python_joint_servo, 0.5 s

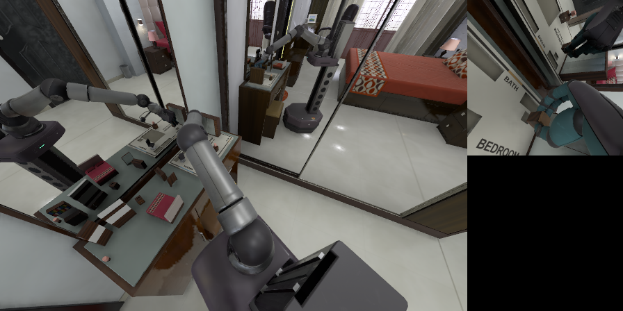R joints 4 69 -27 48 38 30 -64, 792 -208 92, 5 -48 -87, 93 34 -14, 15, tips 15 31 124, 24 62 125, 7 61 126, -10 42 56, -22 42 51. Torso joints 669. Base. Head -38 48. Camera 6 105 774, 53 -41 -75, -61 -79 0
arm.servo_j([0.066, 1.209, -0.472, 0.835, 0.661, 0.518, -1.116])
arm.gripper.move(0.015)
arm.move_thumb(0.015, 0.031, 0.124)
arm.move_index(0.024, 0.062, 0.125)
arm.move_middle(0.007, 0.061, 0.126)
arm.move_ring(-0.010, 0.042, 0.056)
arm.move_little(-0.022, 0.042, 0.051)
torso.move(0.669)
base.move(0.000, 0.000, 0.000)
head.move(-0.657, 0.843)

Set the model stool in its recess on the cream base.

arm.servo_j([0.165, 1.283, -0.353, 0.720, 0.669, 0.538, -1.311])
arm.gripper.move(0.001)
arm.move_thumb(0.017, 0.045, 0.120)
arm.move_index(0.023, 0.056, 0.124)
arm.move_middle(0.006, 0.054, 0.123)
arm.move_ring(-0.011, 0.041, 0.057)
arm.move_little(-0.022, 0.042, 0.050)
head.move(-0.655, 0.843)
